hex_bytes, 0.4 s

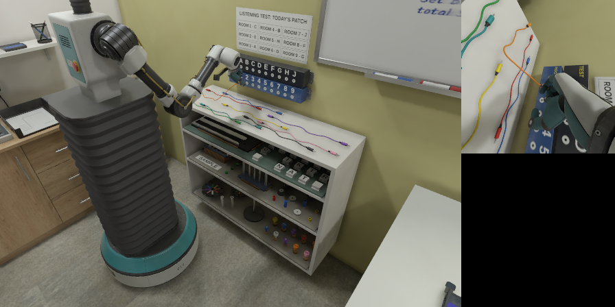R 34 567 1398, 54 82 21, -45 6 89, 22, tips 17 21 108, 17 72 108, 6 44 75, -10 40 66, -21 39 59. Base. Camera 1549, -2 58 81, 100 3 0

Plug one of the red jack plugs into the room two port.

82D53D965B6E8A1C87C147FD8017EE800800800800800800800800800800800800800800800
